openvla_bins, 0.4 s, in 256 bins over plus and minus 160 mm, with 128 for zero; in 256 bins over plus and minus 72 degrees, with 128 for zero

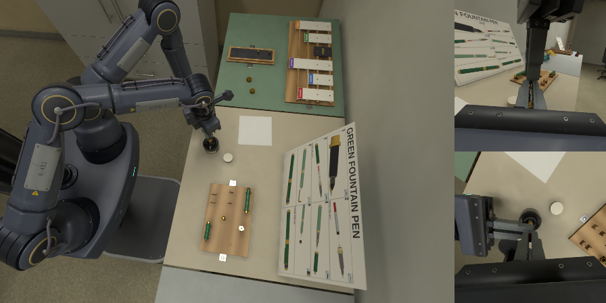R -66 -69 872, 4 41 91, 57 74 -36, 5. L -66 -64 900, 38 84 -39, -93 36 -12, 5. Base. Camera 895, -4 -41 -91

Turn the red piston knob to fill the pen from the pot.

128 128 128 127 119 109 32 128 128 128 128 128 128 1 128 128 128
